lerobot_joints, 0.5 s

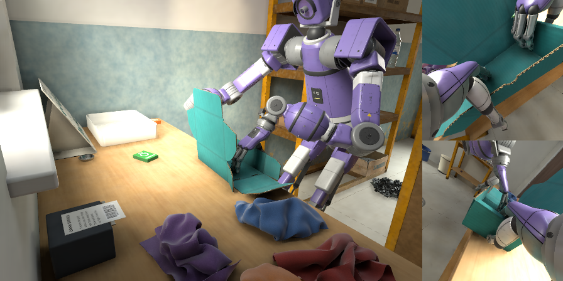R joints 62 36 -39 84 94 -70 -70, 493 -104 764, 1 25 -97, 4 97 25, 13, tips 15 36 122, 22 64 125, 4 65 126, -13 64 122. L joints 52 27 -47 118 14 -89 47, 450 64 762, -11 0 -99, -99 11 11, 96, tips 15 19 120, 21 -110 122, 4 -110 123, -13 -111 120. Torso joints 385. Base. Camera 1041 740 1155, -50 -80 -33, -85 53 2
{"right_j1.pos": 62.2, "right_j2.pos": 36.1, "right_j3.pos": -38.7, "right_j4.pos": 83.8, "right_j5.pos": 93.7, "right_j6.pos": -69.6, "right_j7.pos": -70.0, "right_grip.pos": 14, "right_thumb_x.pos": 15.5, "right_thumb_y.pos": 36.5, "right_thumb_z.pos": 122.1, "right_index_x.pos": 22.0, "right_index_y.pos": 64.4, "right_index_z.pos": 125.5, "right_middle_x.pos": 4.2, "right_middle_y.pos": 64.5, "right_middle_z.pos": 125.8, "right_ring_x.pos": -12.5, "right_ring_y.pos": 64.4, "right_ring_z.pos": 122.2, "left_j1.pos": 52.2, "left_j2.pos": 26.6, "left_j3.pos": -46.7, "left_j4.pos": 117.5, "left_j5.pos": 14.0, "left_j6.pos": -89.1, "left_j7.pos": 46.6, "left_grip.pos": 100, "left_thumb_x.pos": 14.6, "left_thumb_y.pos": 18.6, "left_thumb_z.pos": 119.8, "left_index_x.pos": 21.4, "left_index_y.pos": -109.9, "left_index_z.pos": 122.2, "left_middle_x.pos": 4.5, "left_middle_y.pos": -109.8, "left_middle_z.pos": 122.9, "left_ring_x.pos": -12.7, "left_ring_y.pos": -110.8, "left_ring_z.pos": 119.7, "t1.pos": 385.0, "forward.pos": 0.0, "left.pos": 0.0, "turn_left.pos": 0.0}

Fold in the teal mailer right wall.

{"right_j1.pos": 65.5, "right_j2.pos": 35.7, "right_j3.pos": -43.4, "right_j4.pos": 87.9, "right_j5.pos": 84.5, "right_j6.pos": -70.2, "right_j7.pos": -59.4, "right_grip.pos": 15, "right_thumb_x.pos": 15.4, "right_thumb_y.pos": 35.3, "right_thumb_z.pos": 122.1, "right_index_x.pos": 22.3, "right_index_y.pos": 66.3, "right_index_z.pos": 125.7, "right_middle_x.pos": 3.8, "right_middle_y.pos": 66.5, "right_middle_z.pos": 125.8, "right_ring_x.pos": -12.4, "right_ring_y.pos": 66.4, "right_ring_z.pos": 122.0, "left_j1.pos": 52.2, "left_j2.pos": 26.3, "left_j3.pos": -46.5, "left_j4.pos": 115.8, "left_j5.pos": 15.9, "left_j6.pos": -89.9, "left_j7.pos": 46.2, "left_grip.pos": 100, "left_thumb_x.pos": 14.1, "left_thumb_y.pos": 19.3, "left_thumb_z.pos": 119.9, "left_index_x.pos": 21.9, "left_index_y.pos": -110.0, "left_index_z.pos": 121.7, "left_middle_x.pos": 3.0, "left_middle_y.pos": -98.5, "left_middle_z.pos": 125.6, "left_ring_x.pos": -12.6, "left_ring_y.pos": -110.1, "left_ring_z.pos": 119.3, "t1.pos": 384.7, "forward.pos": 0.0, "left.pos": 0.0, "turn_left.pos": 0.0}
